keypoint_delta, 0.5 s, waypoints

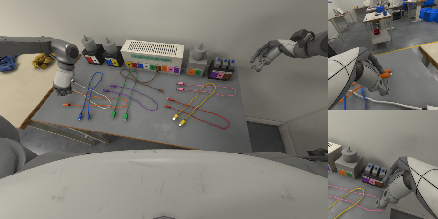R 393 339 405, -33 94 8, 26 0 97, 13, tips 16 30 122, 18 71 124, 7 47 80, -11 43 72. L -562 507 383, -41 91 0, 1 0 100, 2, tips 18 -37 122, 19 -64 123, 7 -47 72, -11 -44 64. Base. Head 0 62. Camera 1391, 0 88 47, 100 0 0

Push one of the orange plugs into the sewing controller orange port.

R500500500501500504498500495t500500500i500500500m500500500r500500500 L536487505501500503497500512t500494498i501506497m500499496r500499497 B500500500
